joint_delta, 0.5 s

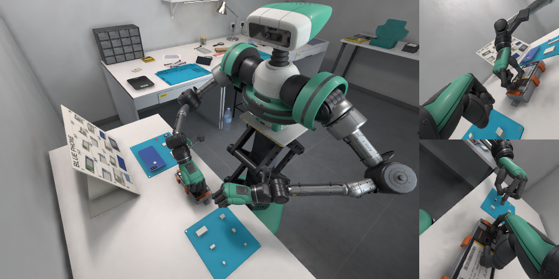R joints 56 24 -63 89 78 -64 -42, 460 49 828, 1 5 -100, -1 100 5, 20, tips 17 22 106, 17 70 108, 6 44 64, -10 42 57, -22 41 52. L joints -7 66 -16 126 55 -10 -2, 448 162 877, 44 -36 -82, -63 52 -57, 0, tips 21 -44 80, 18 -45 123, 6 -44 74, -10 -40 66, -23 -39 60. Torso joints 253. Base. Camera 719 471 1527, -45 -60 -66, -81 59 2

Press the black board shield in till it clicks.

R489598550569555461470490t501505500i500493500m500499510r500498509l501498508 L548349469507395382500500t500499500i500499500m500500500r500500500 B500500500
